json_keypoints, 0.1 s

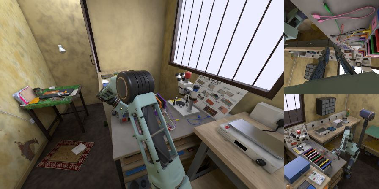R 449 -39 956, -36 -74 -57, 93 -22 -30, 20. Base. Camera 7 107 1390, 83 -27 -48, -31 -95 0
{"arm": {"points": [492.0, 49.2, 1024.5, 430.0, -35.0, 962.3, 467.0, -43.8, 950.1]}, "base": [0.0, 0.0, 0.000]}

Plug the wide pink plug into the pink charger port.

{"arm": {"points": [483.8, 37.6, 1044.4, 415.5, -29.0, 968.9, 449.1, -27.0, 947.3]}, "base": [0.1, 0.0, 0.000]}
